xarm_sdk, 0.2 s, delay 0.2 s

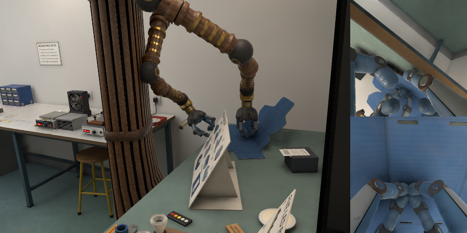R 526 169 17, 1 0 -100, -78 63 -1, 3, tips 0 -12 175, 10 0 175, 0 11 175, -10 -1 175. L 313 174 22, 59 -37 -72, -61 38 -69, 15, tips 0 0 178, 34 0 132, 0 -35 132, -34 0 132. Base. Camera 308 -1533 629, -11 96 -27, 99 10 -5
right.set_servo_cartesian([526.3, 169.5, 17.5, -179.6, 0.3, -129.0])
right.set_gripper_position(12)
right.move_thumb(0.0, -11.6, 175.3)
right.move_index(10.0, -0.4, 175.3)
right.move_middle(-0.3, 10.6, 175.4)
right.move_ring(-10.2, -0.5, 175.5)
left.set_servo_cartesian([312.6, 173.9, 21.5, -136.1, 0.0, -122.3])
left.set_gripper_position(63)
left.move_thumb(0.0, -0.4, 178.2)
left.move_index(34.3, -0.2, 132.5)
left.move_middle(0.1, -34.5, 132.2)
left.move_ring(-34.1, 0.2, 131.9)
base.move(0.0, 0.0, 0.0)

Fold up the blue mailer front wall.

right.set_servo_cartesian([519.3, 167.8, 6.7, -180.1, -0.1, -129.0])
right.set_gripper_position(0)
right.move_thumb(0.0, -6.1, 172.5)
right.move_index(1.9, -0.4, 170.4)
right.move_middle(-0.4, 2.4, 170.4)
right.move_ring(-1.2, 0.4, 170.5)
left.set_servo_cartesian([324.9, 180.2, 15.0, -136.1, 0.0, -123.1])
left.set_gripper_position(64)
left.move_thumb(0.0, -0.5, 178.0)
left.move_index(34.3, 0.1, 133.0)
left.move_middle(0.1, -34.8, 132.7)
left.move_ring(-33.7, 0.4, 132.6)
base.move(0.1, 0.0, 0.0)
